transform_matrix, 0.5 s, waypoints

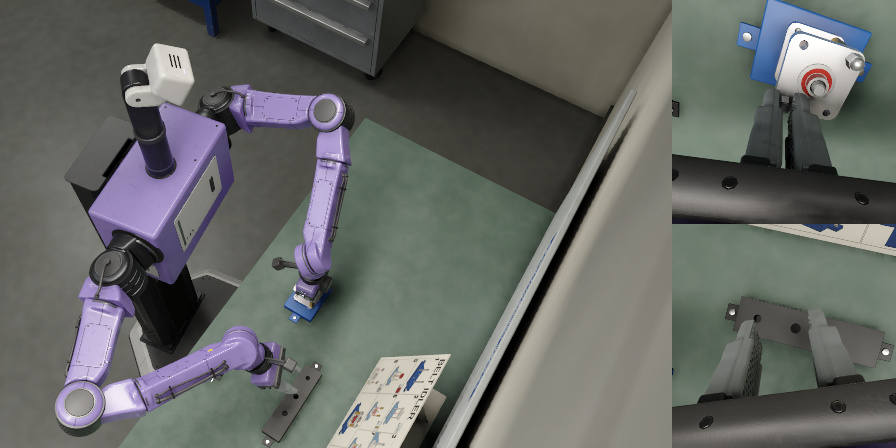R 474 -245 135, 51 14 -85, 26 -97 0, 41. L 426 -10 100, 0 0 -100, 5 100 0, 10. Base. Camera 706 -691 1775, -16 47 -87, 92 38 4
right matrix: 0.819 0.256 0.513 0.474 0.217 -0.967 0.136 -0.245 0.531 0.000 -0.847 0.135; gripper: 0.041
left matrix: -0.999 0.045 -0.002 0.426 0.045 0.999 0.000 -0.010 0.002 0.000 -1.000 0.100; gripper: 0.010
base: 0.000 0.000 0.000

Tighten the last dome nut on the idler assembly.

right matrix: 0.818 0.261 0.513 0.473 0.223 -0.965 0.135 -0.245 0.531 0.004 -0.847 0.135
left matrix: -0.998 0.059 -0.002 0.426 0.059 0.998 0.001 -0.010 0.002 0.000 -1.000 0.101; gripper: 0.025
